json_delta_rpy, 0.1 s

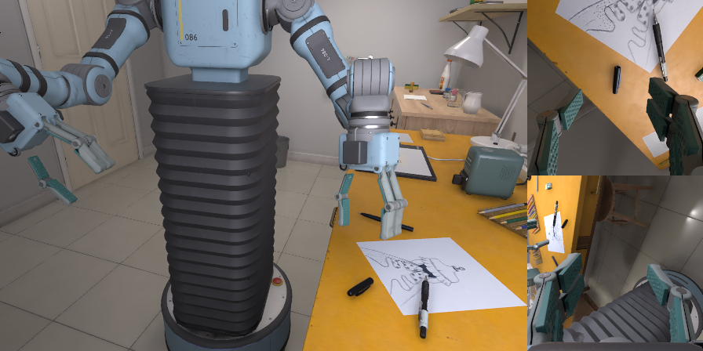R 513 -63 922, -1 69 -72, 20 -71 -68, 75. L 431 391 858, 27 9 -96, 60 77 24, 75. Camera 903 308 1130, -90 -17 -39, -20 98 2

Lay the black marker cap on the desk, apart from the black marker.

{"left": {"position": {"x": -0.6, "y": 0.5, "z": 0.5}}}
